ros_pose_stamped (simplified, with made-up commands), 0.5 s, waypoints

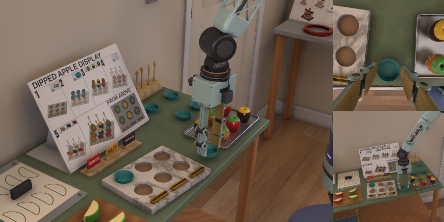R 614 302 54, 0 0 -100, -61 -79 0, 59. Base. Camera 687 1727 918, 4 -88 -47, -100 -6 3
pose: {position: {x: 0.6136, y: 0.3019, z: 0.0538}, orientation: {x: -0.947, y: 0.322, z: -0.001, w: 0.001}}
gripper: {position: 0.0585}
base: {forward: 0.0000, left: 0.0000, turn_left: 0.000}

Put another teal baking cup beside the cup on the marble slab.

pose: {position: {x: 0.7471, y: 0.4550, z: 0.0783}, orientation: {x: -0.947, y: 0.321, z: 0.000, w: 0.000}}
gripper: {position: 0.0539}
base: {forward: -0.0001, left: 0.0000, turn_left: 0.000}
